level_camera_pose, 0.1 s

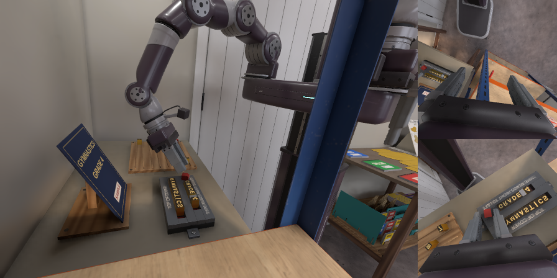R -54 248 501, 55 84 -3, -6 1 -100, 28. L 262 55 322, 0 100 0, 60 0 -80, 94. Base. Camera 1166, 3 30 95, 99 -11 0
R486562375555584497494501400028 L565514330500600500560500420094 B500500500

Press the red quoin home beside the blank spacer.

hold
